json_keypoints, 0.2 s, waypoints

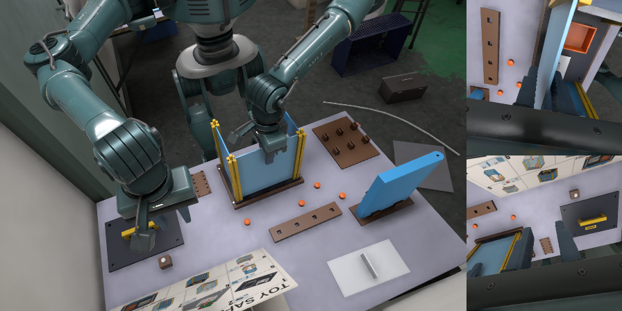R 605 -275 304, 0 0 -100, -6 -100 0, 32. L 473 -32 189, 0 0 -100, -100 0 0, 20. Base. Camera 843 -202 768, -57 13 -81, 35 93 -10
{"right": {"points": [604.9, -275.5, 423.6, 606.8, -249.7, 303.6, 603.7, -301.1, 303.6]}, "left": {"points": [472.8, -31.6, 309.1, 452.7, -32.3, 189.1, 492.4, -32.1, 189.1]}, "base": [0.0, 0.0, 0.000]}

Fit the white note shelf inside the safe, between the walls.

{"right": {"points": [604.8, -275.4, 423.6, 606.8, -249.6, 303.6, 603.7, -301.0, 303.5]}, "left": {"points": [473.3, -31.2, 334.1, 453.2, -31.8, 214.2, 492.9, -31.6, 214.1]}}
